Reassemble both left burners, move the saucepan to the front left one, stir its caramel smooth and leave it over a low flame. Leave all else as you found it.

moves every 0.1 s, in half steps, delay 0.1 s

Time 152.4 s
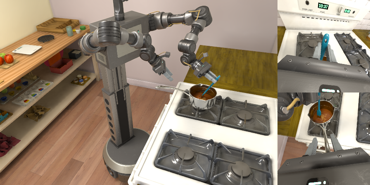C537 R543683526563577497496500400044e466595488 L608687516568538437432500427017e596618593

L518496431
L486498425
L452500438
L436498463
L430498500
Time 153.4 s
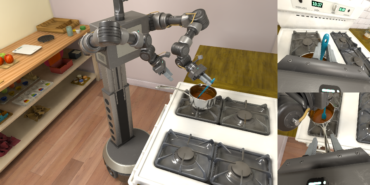C537 R543684526563577497496500400044e466595488 L599687510567538436431500428017e589619583

hold
L500502500500500500500
L500500500
hold
hold
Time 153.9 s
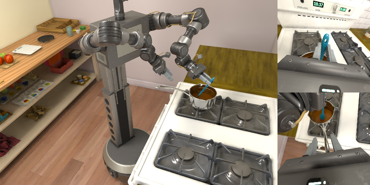C537 R543684526563578497496500400044e467595488 L599687512567538436431500428017e588617583

hold
hold
hold
hold
hold
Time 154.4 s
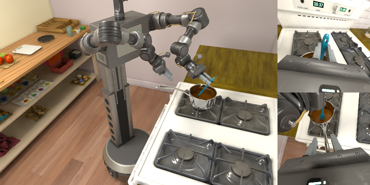C537 R543684526563577497496500400044e466595488 L599686512567538436431500428017e588617583

hold
hold
hold
hold
R500500500513516499500 L507506500505496504500
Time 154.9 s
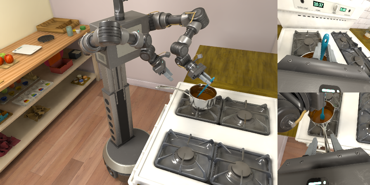C537 R543684526563577497496500400044e466595488 L599686512567538436431500427017e588617583

R500500500527534498500 L516512500509492511500
R500500500537546499500 L528518497515486517500
R500500500538546498500 L535524496518484522500
R500500500538546498500e497502499 L539530500520482525500
R500500500538546498500 L539532503521482527500
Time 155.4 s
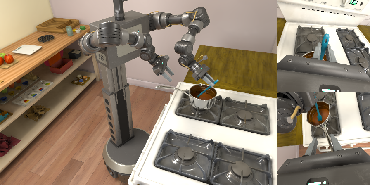C537 R543684526563577497467523408044e467596487 L604691512567552447438500421017e590617585

R500500500543552498500 L536534506519482528500
R498498501550562498500 L536536509519482528500
R498500501559572498500 L535538512516482528500
R500500500566580498500e501502497 L531538514515484526500
R500500500563576497500 L528536516512484523500
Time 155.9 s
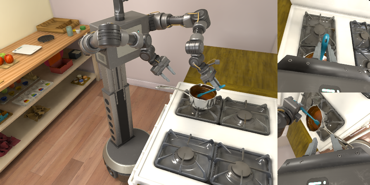C537 R543684526563577497432554451044e466598486 L613699514559573466451500413017e593621587

R500500500556568497500 L523532515511486522500
R498500501547558498500 L518528515508488518500
R500500500541550499500 L513522511506492515518
R500498500537546499500 L509512507
R500500500537546499500 L504504502502498503500
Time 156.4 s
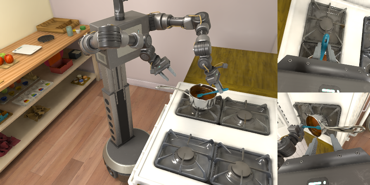C537 R543684526563577498424563515044e466599485 L618706517550584477459499409017e594625587

R498500501537546499500e501498502
R498500501534542498500
R498500501522528498500
hold
R500500500503502501500
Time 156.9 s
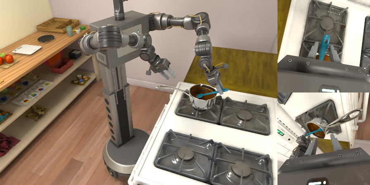C537 R543684526563577497435555552044e466599485 L618706517549584478460500408035e594625587

hold
hold
hold
R500498500518522499500 L491484505
R500498500536546497500 L480466509
